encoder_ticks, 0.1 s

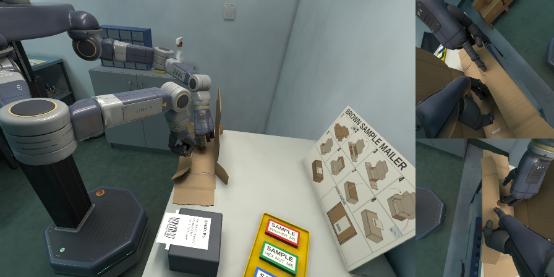R joints 30 86 -94 80 90 -78 -9, 486 -125 861, -28 -40 -87, 44 76 -49, 0, tips 32 83 88, 24 148 91, 5 40 64, -10 38 59, -21 38 54. L joints 20 79 -90 64 90 -62 -46, 573 46 827, 13 25 -96, -10 97 24, 40, tips 15 -21 124, 27 -80 126, 6 -72 125, -10 -40 66, -21 -39 59. Torso joints 517. Base. Camera 624 -650 1319, -3 83 -56, 100 8 6
2391,3026,982,2954,3070,1159,1942,0,32,83,88,24,148,91,5,40,64,-10,38,59,-21,38,54,2273,2945,1019,2774,3073,1343,1521,40,15,-21,124,27,-80,126,6,-72,125,-10,-40,66,-21,-39,59,517,0,0,2048

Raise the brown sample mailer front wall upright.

2371,3024,966,2929,3064,1147,1951,0,32,83,88,20,147,92,5,40,64,-10,38,59,-21,38,54,2264,2939,1011,2766,3069,1346,1521,48,15,-21,124,27,-94,126,6,-72,125,-10,-40,66,-22,-38,59,516,0,0,2048
